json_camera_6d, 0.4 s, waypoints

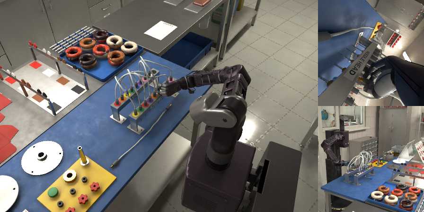R -1 -84 1382, -85 -15 50, -47 64 -61, 9, tips 11 27 104, 25 46 104, 6 49 106, -9 36 47, -18 35 43. Base. Camera 1077, 0 -68 -73
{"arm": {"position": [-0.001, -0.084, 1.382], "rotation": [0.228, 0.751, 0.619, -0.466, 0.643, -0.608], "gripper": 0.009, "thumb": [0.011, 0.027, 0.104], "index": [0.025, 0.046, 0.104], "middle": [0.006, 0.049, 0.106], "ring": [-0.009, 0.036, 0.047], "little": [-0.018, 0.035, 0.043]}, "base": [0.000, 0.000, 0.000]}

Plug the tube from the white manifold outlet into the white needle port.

{"arm": {"position": [0.002, -0.078, 1.396], "rotation": [0.235, 0.749, 0.619, -0.467, 0.646, -0.604], "gripper": 0.000, "thumb": [0.017, 0.061, 0.085], "index": [0.016, 0.031, 0.096], "middle": [0.004, 0.031, 0.096], "ring": [-0.009, 0.035, 0.047], "little": [-0.018, 0.035, 0.043]}, "base": [0.000, 0.000, 0.000]}
